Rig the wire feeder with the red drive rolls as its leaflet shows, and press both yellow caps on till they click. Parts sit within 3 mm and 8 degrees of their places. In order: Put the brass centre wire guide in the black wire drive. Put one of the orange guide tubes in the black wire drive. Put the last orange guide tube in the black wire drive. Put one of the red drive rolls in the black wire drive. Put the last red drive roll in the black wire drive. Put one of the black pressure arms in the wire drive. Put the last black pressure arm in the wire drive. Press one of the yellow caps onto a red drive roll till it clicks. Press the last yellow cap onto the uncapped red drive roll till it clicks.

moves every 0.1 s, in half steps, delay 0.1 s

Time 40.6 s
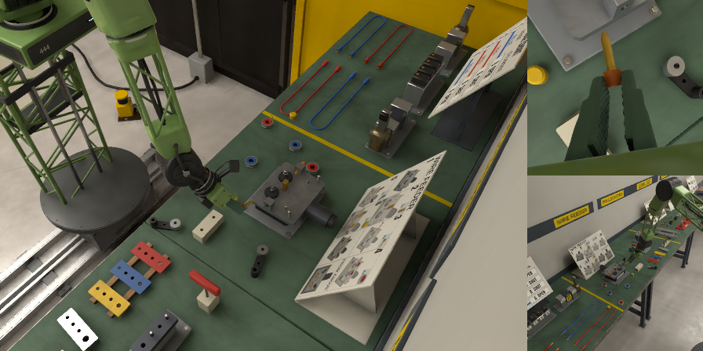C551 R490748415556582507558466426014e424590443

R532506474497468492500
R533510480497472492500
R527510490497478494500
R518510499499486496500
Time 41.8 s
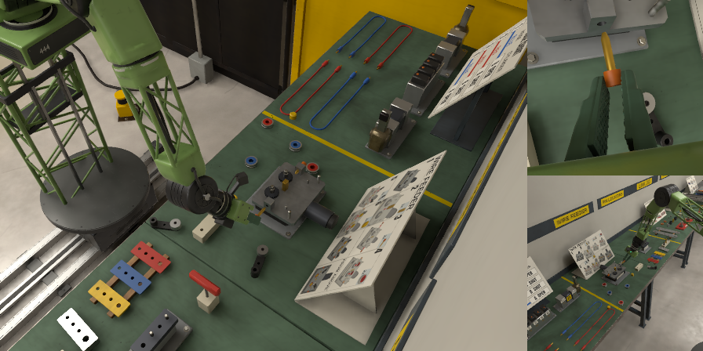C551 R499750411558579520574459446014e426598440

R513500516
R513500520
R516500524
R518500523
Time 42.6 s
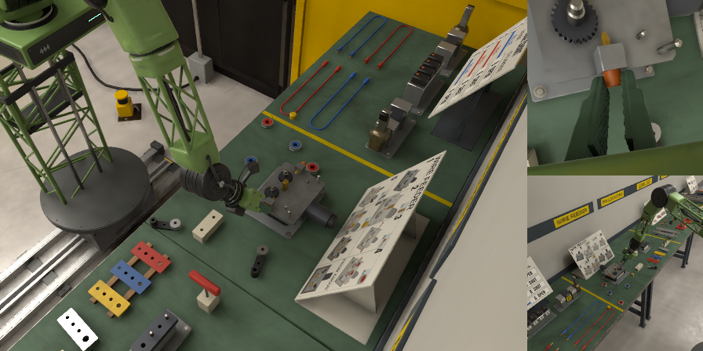C551 R505750419557579520574459447014e431598445

R500500500500500500514
R500500500500500500512
hold
hold
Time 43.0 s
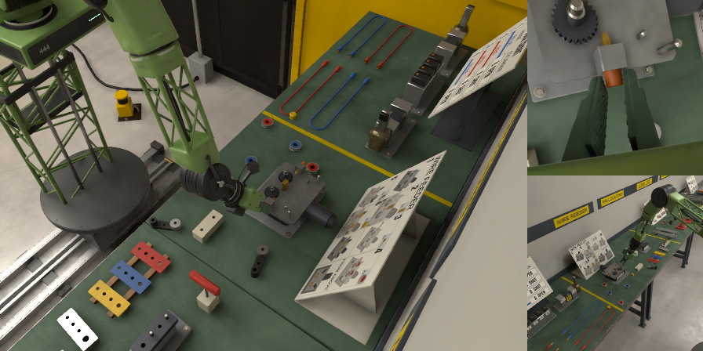C551 R505750419557579520574459447026e431598445

hold
hold
R491474508
R483450517500502500526
R480446540502508502500
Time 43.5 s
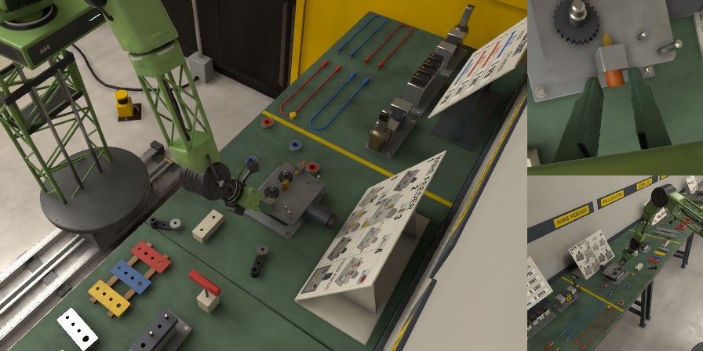C551 R504746420558579520574459447026e429592447

R484460563505518505500
R489476583507524507500
R491486593507528507500
R495498592508530509500
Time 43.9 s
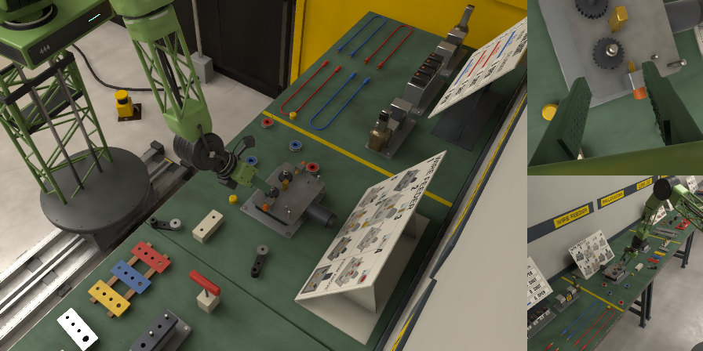C551 R500738435558581514567464435052e432580458

R497504592510532509500
R498506589509532507500
R498508585509532507500
R497508584511532506500
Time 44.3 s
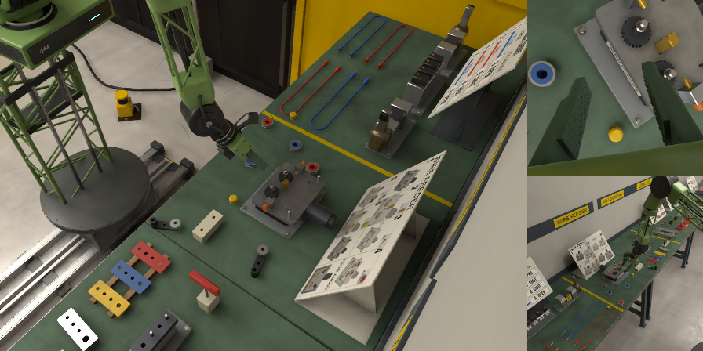C551 R499739457555583505547473416052e440575473

R499510583511532504500
R501512581511532504500
R501512581511532504500
R501512581511534502500
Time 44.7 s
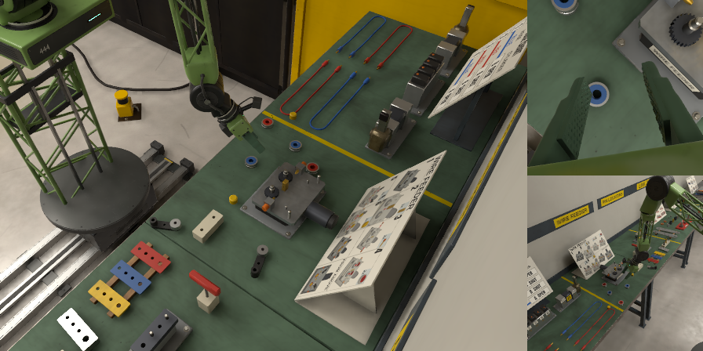C551 R499741473553585499528481406052e448574487

R501516583511534502500
R504518585512532502500
R504518586512532500500
R505522590510532500500
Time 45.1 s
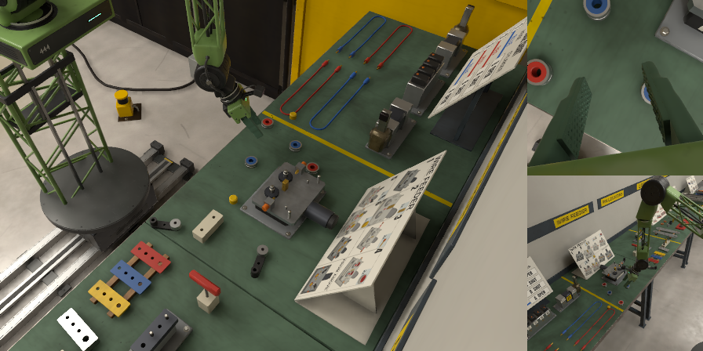C551 R500745495551586492500491400052e458576504

R507526592510530498500
R508530584508526499500
R508530572508522499500
R508528551506516499500
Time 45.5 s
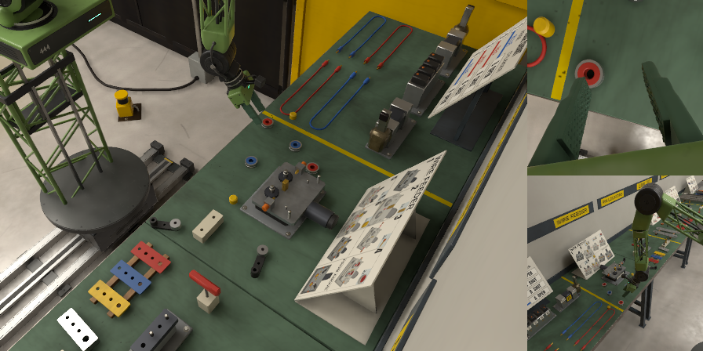C551 R501751511550586488481497402052e467582522

R509524529504508499500
R506514511502504500500
hold
R500500502
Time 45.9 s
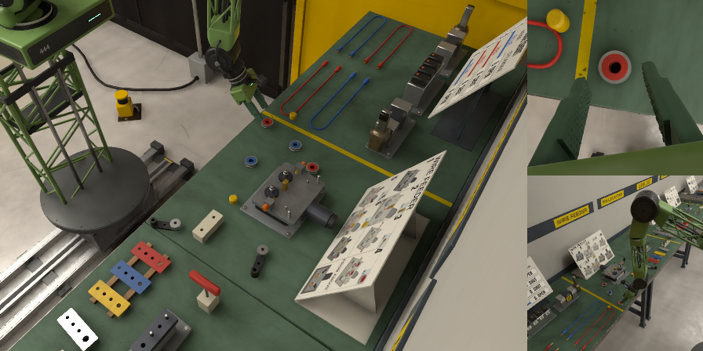C551 R503755517549586487474500403052e470585526

hold
R502502500
R508516497
R515532495
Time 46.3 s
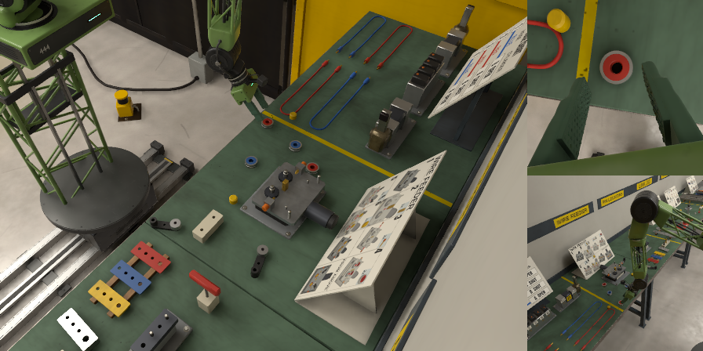C551 R503756517549586487475500403052e471586526

R516536497
R514530498
R508526499
R506522497
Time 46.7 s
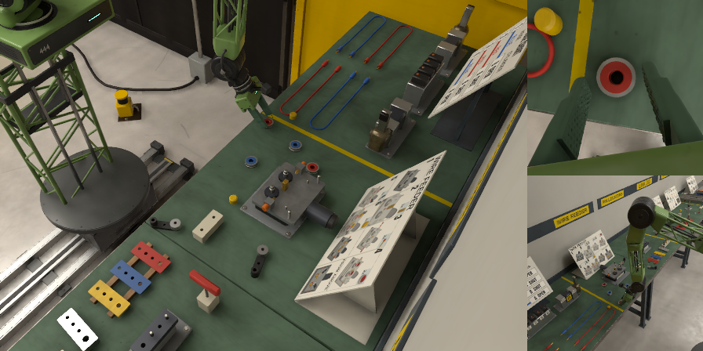C551 R506764516549586487475500403052e474593525

R502512500
R500504500
hold
R500500500500500500460
R500500500500500500460
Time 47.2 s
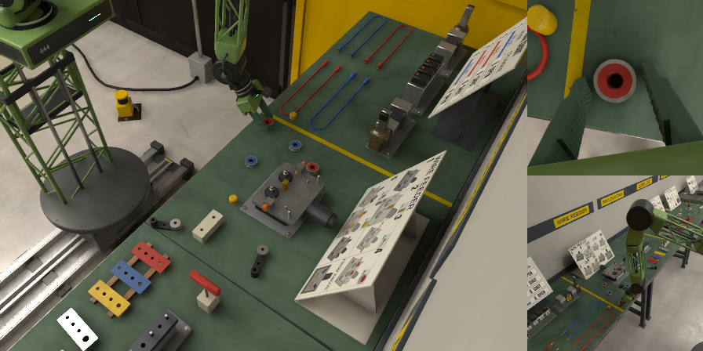C551 R507765516549586487475500403052e475595525

R500500500500500500460
R500500500500500500460
R500500500500500500490
R500500500500500500490
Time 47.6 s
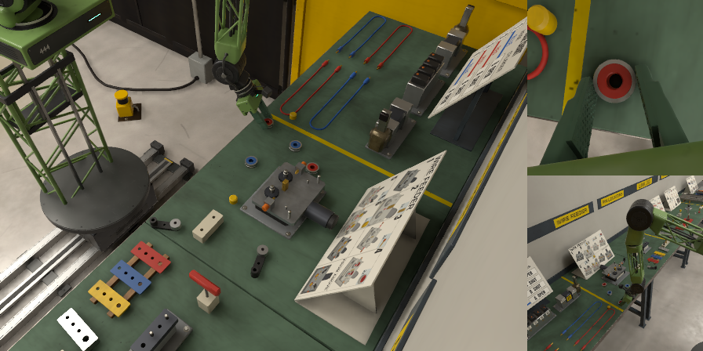C551 R507765516549586487475500403039e475595525

R500500500500500500490
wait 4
R500480500
R499462496
R504454475500502500500
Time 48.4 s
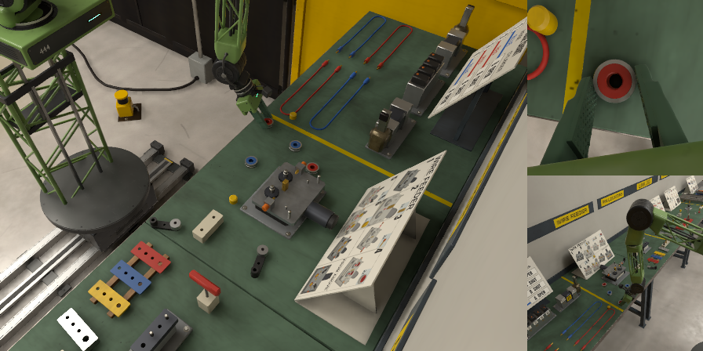C551 R507763516549586487475500403039e473591525

R510456450500504500500
R513460429500508500500
R515458417500510500500
R516462410500510500500
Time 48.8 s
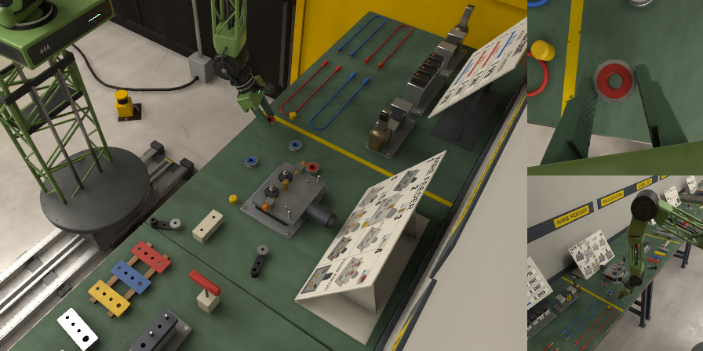C551 R509753504548586485470500405039e466583515

R515462408500512498500
R515464408500514498500
R515468408500514500500
R515470408500512500500
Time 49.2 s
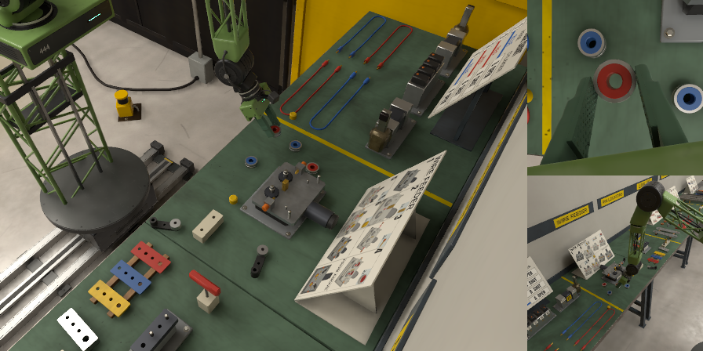C551 R513744481547586480460500408039e459577503

R515470408500512500500
R515474406498512500500
R517478408498510500500
R514484415500510500500
